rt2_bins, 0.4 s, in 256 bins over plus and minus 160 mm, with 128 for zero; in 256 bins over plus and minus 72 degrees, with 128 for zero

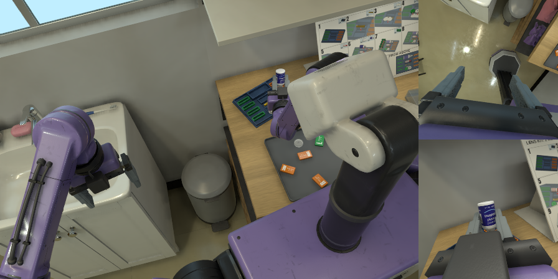R 661 -256 928, 89 -45 -3, -45 -89 0, 31. L 340 341 1205, 0 0 -100, 0 -100 0, 94. Base. Camera -71 197 1827, 56 -12 -82, -39 -91 -14

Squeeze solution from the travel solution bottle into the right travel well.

0 128 128 128 128 128 128 252 128 128 128 128 128 128 0 128 128 128
